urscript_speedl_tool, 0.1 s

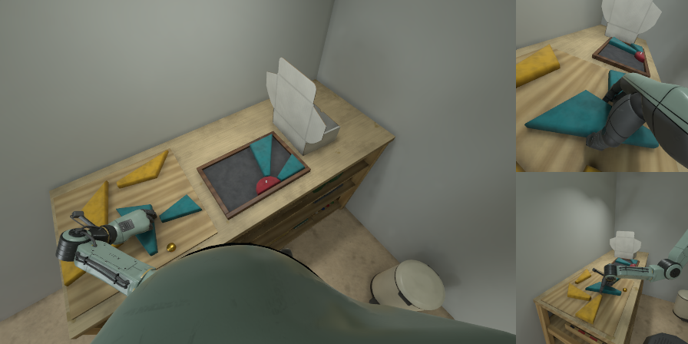R -451 824 341, -19 94 29, 83 0 55, 54, tips 20 5 149, 20 104 150, 8 52 86, -14 49 76. Base. Camera 857, 0 82 58, 100 0 0

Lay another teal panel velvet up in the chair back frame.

speedl(in_tool([0.023, 0.000, -0.065, 0.00, 0.00, 0.00]), a=5)
rq_move(169)
set_thumb([-0.001, 0.013, 0.000])
set_index([0.001, -0.014, 0.000])
set_middle([0.000, 0.000, -0.013])
set_ring([0.000, 0.000, 0.000])
set_base([0.000, 0.000, 0.00])
